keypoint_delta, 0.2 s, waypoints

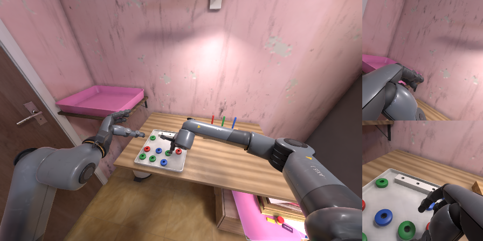R -53 536 481, -39 92 5, 21 4 98, 33, tips 17 13 123, 27 80 125, 6 44 75, -13 40 66. L -178 271 362, 59 42 69, 63 30 -72, 96, tips 17 13 122, 29 -106 124, 6 -107 125, -18 -107 121. Camera 604, 0 58 82, 100 0 0

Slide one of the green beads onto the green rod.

R489511503499500496502501505t500500500i500500500m500500499r500500500 L500500500
